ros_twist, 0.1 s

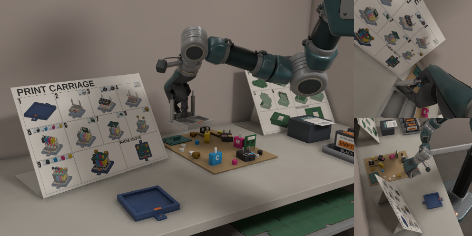R 492 -245 182, -18 -18 -97, 89 -44 -8, 0, tips 14 36 124, 16 56 125, 7 45 63, -10 43 56, -22 42 51. Base. Camera 53 692 445, 42 -87 -26, -90 -44 1

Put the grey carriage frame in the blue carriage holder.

twist: {linear: {x: 0.013, y: 0.196, z: -0.107}, angular: {x: 0.01, y: 0.00, z: -0.17}}
gripper: {position: 0.000}
thumb: {thumb_x: 0.000, thumb_y: 0.000, thumb_z: 0.000}
index: {index_x: 0.000, index_y: 0.000, index_z: 0.000}
middle: {middle_x: 0.000, middle_y: 0.000, middle_z: 0.000}
ring: {ring_x: 0.000, ring_y: 0.000, ring_z: 0.000}
little: {little_x: 0.000, little_y: 0.000, little_z: 0.000}
cmd_vel: {linear: {x: 0.000, y: 0.000}, angular: {z: 0.00}}
